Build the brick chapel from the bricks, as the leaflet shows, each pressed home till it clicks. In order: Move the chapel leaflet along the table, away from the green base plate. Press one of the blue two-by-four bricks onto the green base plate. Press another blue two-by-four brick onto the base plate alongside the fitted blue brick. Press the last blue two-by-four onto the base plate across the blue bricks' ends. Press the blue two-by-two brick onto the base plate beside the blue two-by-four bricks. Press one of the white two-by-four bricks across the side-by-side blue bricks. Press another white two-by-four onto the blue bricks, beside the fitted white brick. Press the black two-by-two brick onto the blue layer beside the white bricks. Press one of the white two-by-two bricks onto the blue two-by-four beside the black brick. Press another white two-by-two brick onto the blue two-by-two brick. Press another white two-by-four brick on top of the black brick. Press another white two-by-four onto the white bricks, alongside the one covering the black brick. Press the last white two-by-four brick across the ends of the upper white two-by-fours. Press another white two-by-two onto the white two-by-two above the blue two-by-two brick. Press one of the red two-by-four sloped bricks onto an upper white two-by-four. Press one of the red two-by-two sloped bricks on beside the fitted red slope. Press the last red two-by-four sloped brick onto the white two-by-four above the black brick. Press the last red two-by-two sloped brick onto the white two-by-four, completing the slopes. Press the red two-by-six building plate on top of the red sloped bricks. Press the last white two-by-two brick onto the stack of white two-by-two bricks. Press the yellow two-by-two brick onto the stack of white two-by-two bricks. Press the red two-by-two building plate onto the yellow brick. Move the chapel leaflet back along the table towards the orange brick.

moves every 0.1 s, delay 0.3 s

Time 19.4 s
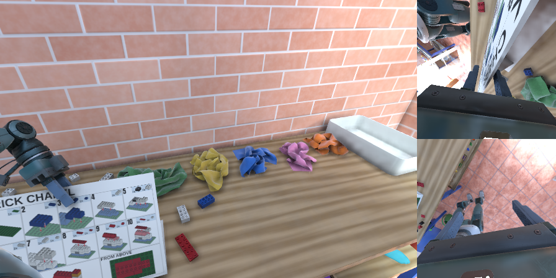C531 R598553268500600500593500463110e630529208 L411612344557576469479550584034e379552288 E522531

hold
hold
hold
hold
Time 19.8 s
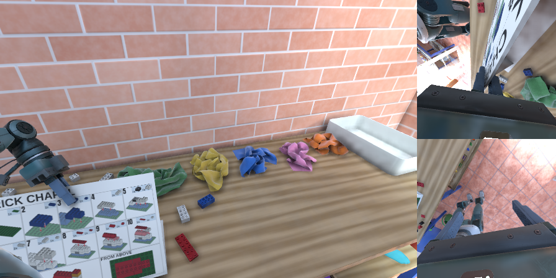C531 R598553268500600500593500463110e630529208 L412612344556576469478550584005e379552288 E522531

L502483501
L507467502500499500500
L525467506500496499500
L543478510500494499500
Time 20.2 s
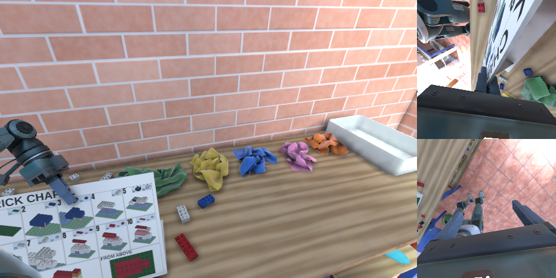C531 R598553268500600500593500463110e630529208 L412609344556577469478550584003e379552288 E522531

L553489513500494499500
L555497514500494499500
L555500514499494499500
R500500500 L555500513499494499500
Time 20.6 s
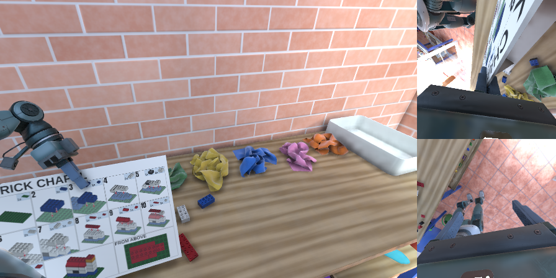C531 R598553268500600500593500463110e630529208 L428599348558577474472549582003e380552289 E522531

L556500513500494499500
L555500513500494499500e518511524
L555500514499494499500e521511525
L555500513499494499500e523511525
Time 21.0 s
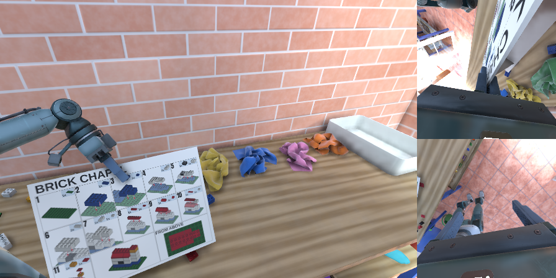C531 R598553268500600500593500463110e630529208 L452600354560577480464549579003e385558298 E522531

L555500513500494499500e525512524
L555500513500494499500e528509525
L554500513499494499500
L554500513499494499500
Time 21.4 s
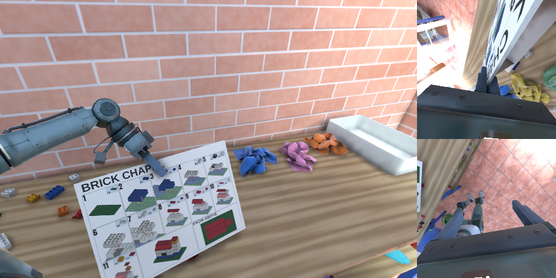C531 R598553268500600500593500463110e630529208 L476600360562577485457549576003e396562308 E522531

L554500513500494499500
L555500513500494500500
L555500513500494500500
L554500513500494499500
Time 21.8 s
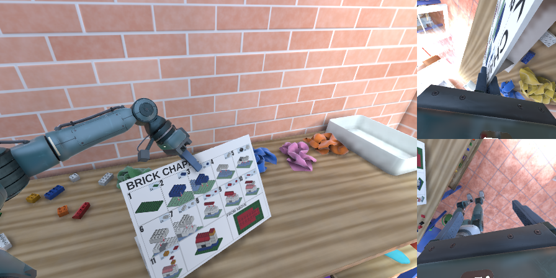C531 R598552268500600500593500463110e630528208 L497600365564577490451550572003e406565317 E522531

L553500513500494499500
L554500513499494499500e548497513
L554500513500494499500e550496510
L554500514500494500500e554495506
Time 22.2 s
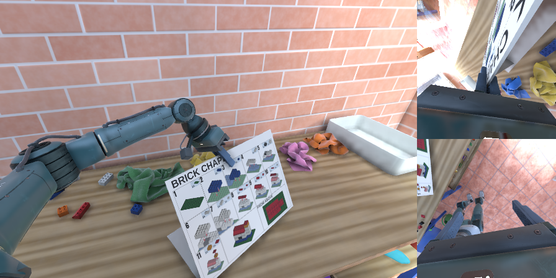C531 R598552268500600500593500463110e630528208 L521600371564577497444549567003e424567325 E522531

L554501513500494500500e556494502
L553502513500494499500e558492498
L546509512500494499500
L537515509500495499500
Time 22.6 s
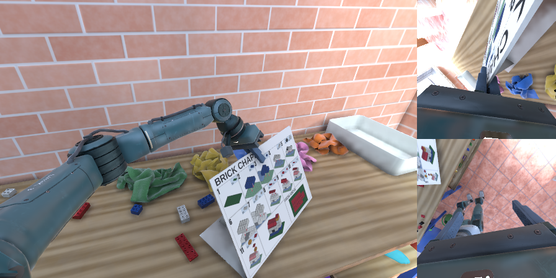C531 R598553268500600500593500463110e630529208 L548601377564577503438549561003e453565330 E522531

L521518505500497500500
L506517502
L498513502
L498509501
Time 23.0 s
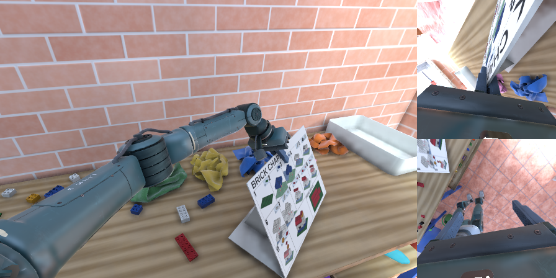C531 R598553268500600500593500463110e630529208 L564605381564576508434550556003e471564327 E522531

L500506500
L500505499
L500505499
hold
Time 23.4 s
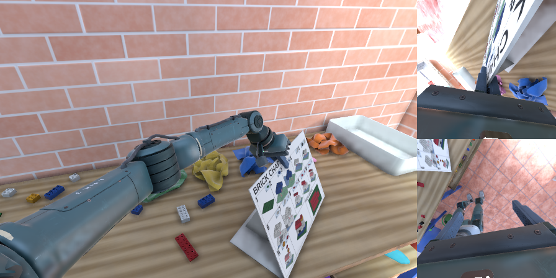C531 R598553268500600500593500463110e630529208 L565611381564576508434550556003e475566325 E522531

hold
hold
L501502499500500500523
L500497499
L497487503
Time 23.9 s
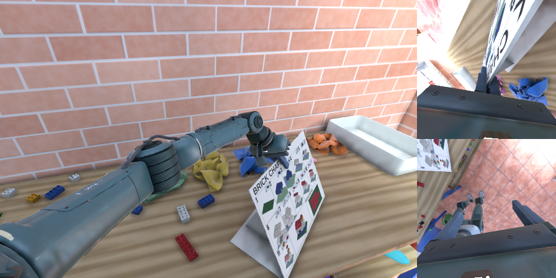C531 R598553268500600500593500463110e630529208 L565611382564576508434550556003e475566325 E522531

L491478507
L488473510
L487472511
L490476509
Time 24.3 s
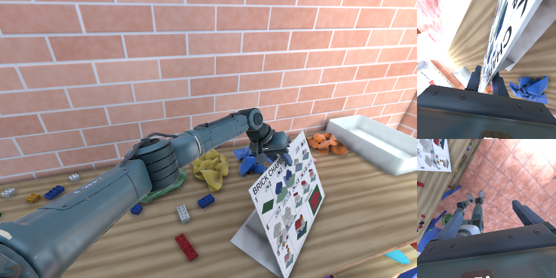C531 R598553268500600500593500463110e630529208 L563606383564576508434550556026e474564326 E522531

L492484506
L496492503
hold
hold
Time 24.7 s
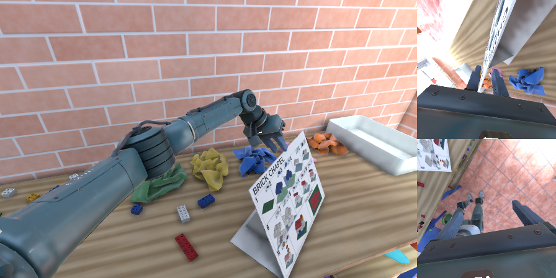C531 R598553268500600500593500463110e630529208 L559596386564576508434550556026e472560327 E522531

hold
hold
L500500500501500499500
L500501502502500499500
L500501506503499498500
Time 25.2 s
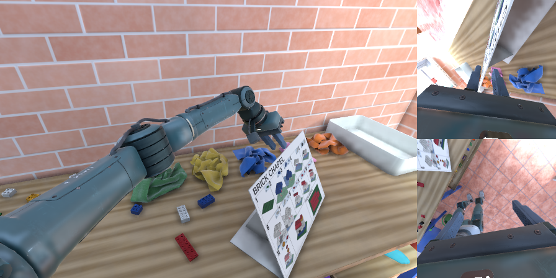C531 R598553268500600500593500463110e630529208 L558595387564576508434549556026e472559327 E522531

L501500508504498497500
L502500510506497497500
L502499512508496496500
L502497514510495494500
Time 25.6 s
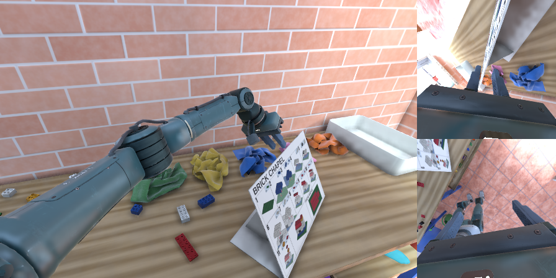C531 R598553268500600500593500463110e630529208 L558595389566574512435549558026e470560328 E522531

L502494516512495492500
L502492516513496491500
L502488516515496490500
L504483515517496489500e488514499
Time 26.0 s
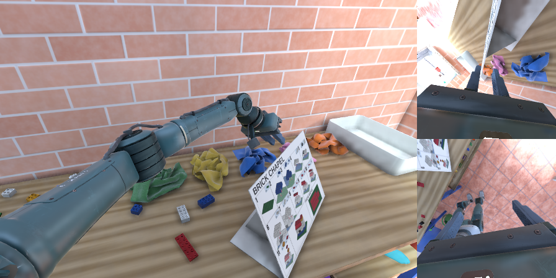C531 R598553268500600500593500463110e630529208 L560594395571565527435546560026e466563328 E522531

L506477512520497488500e489515498
L508471508523498488500e491514498
L512464502527500487500e495515497
L514459496531502487500
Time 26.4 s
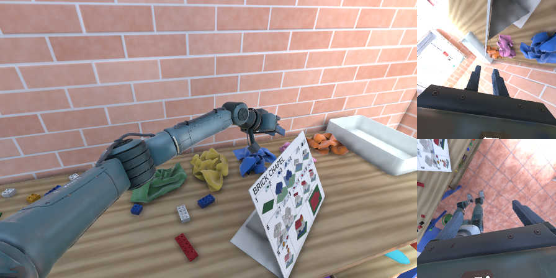C531 R598553268500600500593500463110e630529208 L561588400577547543438542567026e462567328 E522531

L513457490533503489500
L510459486535503493500
L506464484537503498500
L502473484539503504500
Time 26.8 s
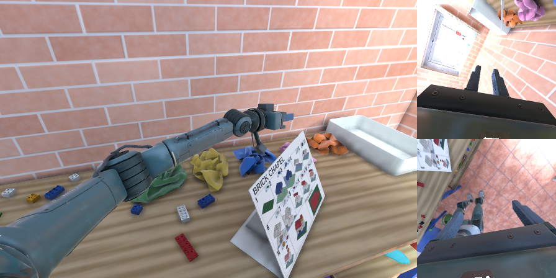C531 R598553268500600500593500463110e630529208 L566571400584510554446521581026e459573327 E522531

L498483485540503509500e491496502
L496492486540503513500e490496502
L496502485540504516500e488495502
L495508484540505518500e488493504
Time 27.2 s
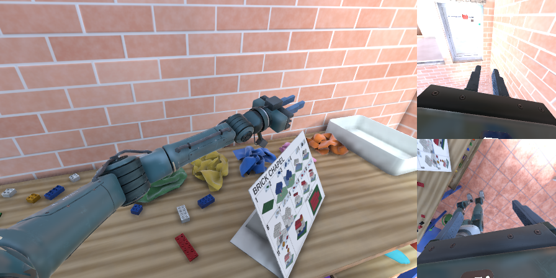C531 R598553268500600500593500463110e630529208 L568558393587481546450473582026e458576326 E522531

L495516482539506520500e487492504
L494523482537507521500e487492503
L492532483536509522500e487492502
L489538486534510524500e488492502
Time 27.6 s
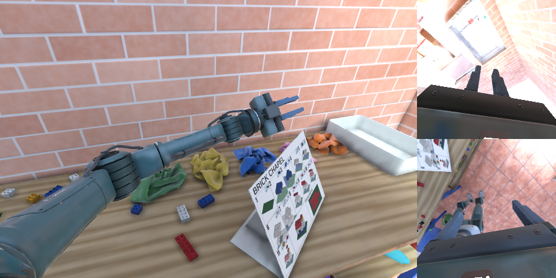C531 R598553268500600500593500463110e630529208 L566559386594480527468420552026e453573327 E522531

L484543490532511525500e489492502
L479547492529512526500e488492501
L473550496527511527500e487493501
L469550500525511527500e489494501
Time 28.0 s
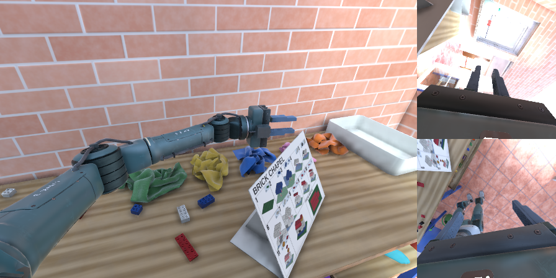C531 R598553268500600500593500463110e630529208 L562574379600504509503400504026e447570329 E522531

L465549504523511527500e491494501
L460547508521510527500e490492501
L457543510518509526500e489491500
L455538512516509525500e491493500
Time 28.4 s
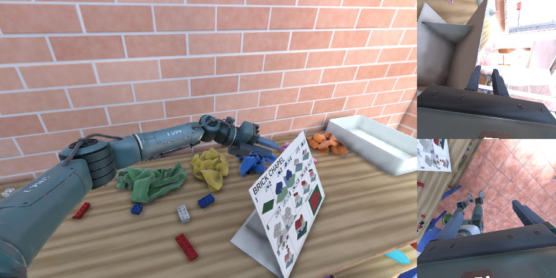C531 R598553268500600500593500463110e630529208 L549596378591541501538416461026e442568329 E522531

L455533513514508524500e493496500
L454529514513506523500e492497500
L456524513511506521500e492496499
L459519513509505520500e495495500
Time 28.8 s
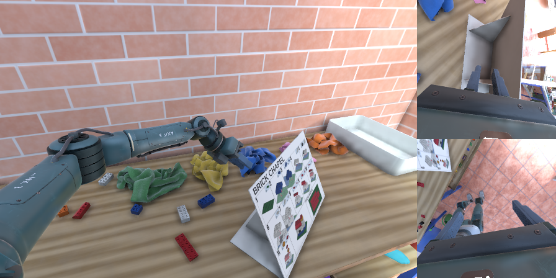C531 R598553268500600500593500463110e630529208 L530614383570571506557449436026e438564329 E522531

L463515512508504518500e496497500
L467512511507503515500
L471508509506502512500
L476506508504502511500
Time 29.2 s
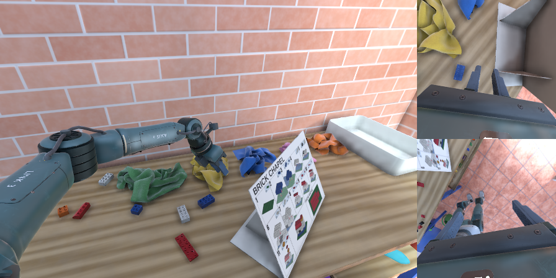C531 R598553268500600500593500463110e630529208 L510625390543589515563483424026e434563329 E522531

L483504506503501508500
L489503504502501505500
L494501502
L498500500500500501500
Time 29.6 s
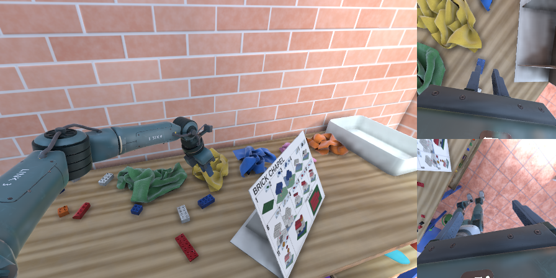C531 R598553268500600500593500463110e630529208 L499628393529594520562498422026e432561329 E522531

hold
L501500500
hold
R500501500 L500501500
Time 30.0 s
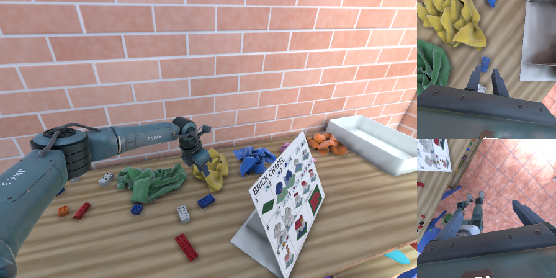C531 R598553268500600500593500463110e630529208 L497628393527594521562500421026e432561329 E522531

R500506500e500505500 L500506500e499509500
R500513500e500513500 L500513500e499517500
R500520500e500519500 L500521500e500521500
R500525500e500522499 L500525500e501522500
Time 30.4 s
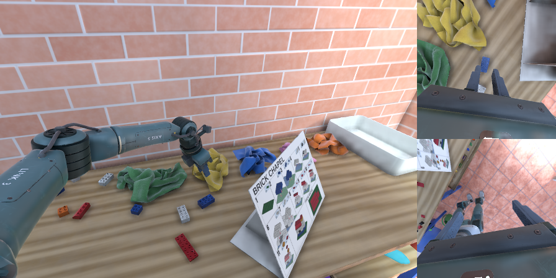C531 R598553268500600500593500463110e630529208 L498628394527594521562500421026e432562329 E522531

R500525500e500523499 L500525500e501522500
R500523500e500522500 L501523500e500522500
R500521500e500521500 L501521500e500522500
R500520500e500521501 L500520500e499521500
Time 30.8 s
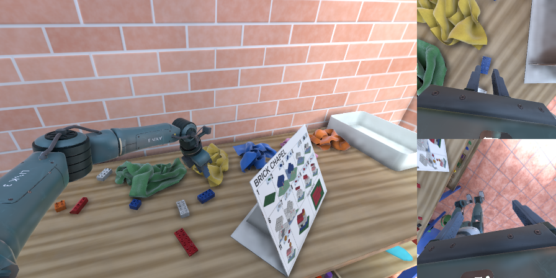C531 R598554268500600500593500463110e630529207 L497629394527594521562500421026e432562328 E522531

R500520500e500521501 L500520500e499521500
R500521500e500521500 L500521500e500521500
R500520500e500520500 L500520500e500520500
R500515500e499518501 L500515500e499518500
